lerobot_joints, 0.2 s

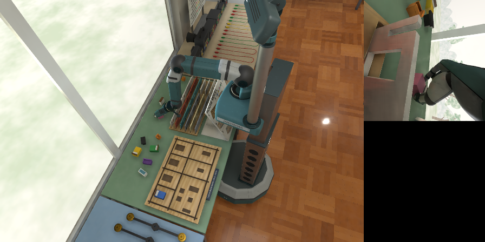R joints -16 75 99 -46 -52, 610 137 805, 50 -35 -79, 58 82 0, 22, tips 15 21 124, 15 73 125, 6 44 68. Torso joints 797. Base. Camera -209 873 2203, 37 -44 -82, -86 -50 -12
{"j1.pos": -15.8, "j2.pos": 75.5, "j3.pos": 99.5, "j4.pos": -45.7, "j5.pos": -52.1, "grip.pos": 23, "thumb_x.pos": 14.9, "thumb_y.pos": 21.3, "thumb_z.pos": 124.3, "index_x.pos": 14.6, "index_y.pos": 72.6, "index_z.pos": 125.1, "middle_x.pos": 6.2, "middle_y.pos": 43.7, "middle_z.pos": 68.4, "t1.pos": 797.0, "forward.pos": 0.0, "left.pos": 0.0, "turn_left.pos": 0.0}

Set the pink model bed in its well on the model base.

{"j1.pos": -15.8, "j2.pos": 75.6, "j3.pos": 99.6, "j4.pos": -46.3, "j5.pos": -52.7, "grip.pos": 8, "thumb_x.pos": 15.0, "thumb_y.pos": 28.1, "thumb_z.pos": 123.5, "index_x.pos": 15.3, "index_y.pos": 65.9, "index_z.pos": 124.3, "middle_x.pos": 6.2, "middle_y.pos": 43.7, "middle_z.pos": 68.8, "t1.pos": 797.0, "forward.pos": 0.0, "left.pos": 0.0, "turn_left.pos": 0.0}
